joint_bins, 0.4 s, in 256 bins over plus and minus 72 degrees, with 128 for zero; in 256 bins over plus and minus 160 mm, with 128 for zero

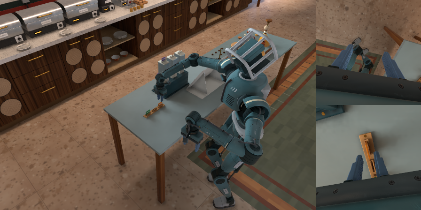R joints 79 47 -100 69 89 -71 -20, 542 -356 85, 1 -1 -100, -67 74 -1, 26. L joints 106 70 -92 110 100 -101 86, 403 336 320, -1 0 -100, 71 -71 -1, 67. Torso joints 441. Base. Camera 591 1180 1362, -1 -75 -66, -100 4 -2

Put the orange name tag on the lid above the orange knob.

123 125 128 123 127 132 125 59 128 128 128 128 128 128 128 156 128 128 128 128
